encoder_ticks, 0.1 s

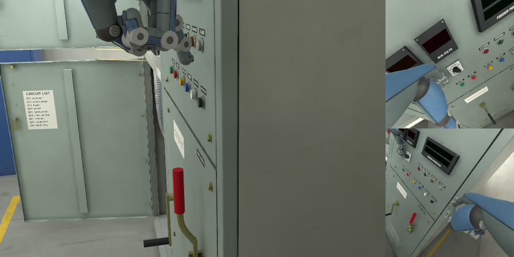R joints 153 67 43 102 -70 -51 5, 678 -433 1374, 14 8 -99, 91 39 16, 0, tips 56 123 151, 50 176 193, 9 64 104, -18 60 95. L joints 152 36 40 102 -74 -53 52, 703 260 1388, 0 0 -100, -100 0 0, 154, tips 27 17 196, 37 -167 198, 7 -168 200, -22 -169 194. Torso joints 403. Camera 636 -1091 1489, 17 94 -30, 98 -19 -3
3784,2808,2534,3212,1250,1465,2106,0,56,123,151,50,176,193,9,64,104,-18,60,95,3780,2456,2502,3207,1208,1441,2635,154,27,17,196,37,-167,198,7,-168,200,-22,-169,194,403

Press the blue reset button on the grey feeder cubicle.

3737,2874,2564,3237,1315,1528,1948,0,56,123,151,50,176,193,9,64,103,-18,60,95,3780,2457,2502,3207,1208,1441,2634,154,27,17,196,37,-167,198,7,-168,200,-22,-169,194,403
